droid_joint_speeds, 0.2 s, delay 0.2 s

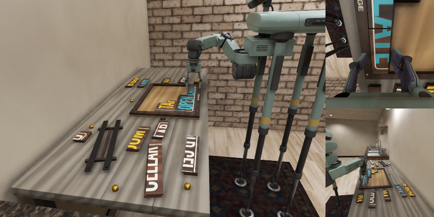R joints 81 107 -69 139 -63 90 -28, 511 -28 41, 0 0 -100, 100 0 0, 64. Torso joints 587. Base. Camera 451 1241 479, 18 -89 -42, -98 -19 -4

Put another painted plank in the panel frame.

[-0.05, 0.05, 0.08, -0.23, 0.09, 0.12, -0.13, 0.47, 0.000, 0.000, 0.000, 0.00]
